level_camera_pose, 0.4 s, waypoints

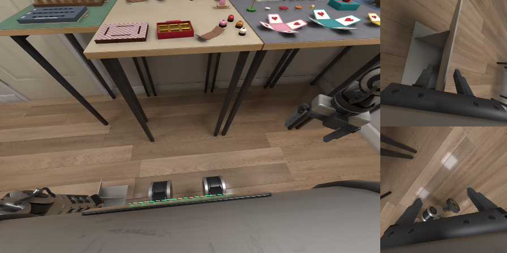R 396 369 217, 0 100 0, 87 0 -50, 110. L -498 798 -91, -41 79 -46, -87 -49 -7, 50. Base. Head -5 58. Camera 1033, 0 85 53, 100 0 0
R599592304500600500587500450110 L376699227459579454413451493050 B500500500 E500500

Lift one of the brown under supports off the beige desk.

L378694228
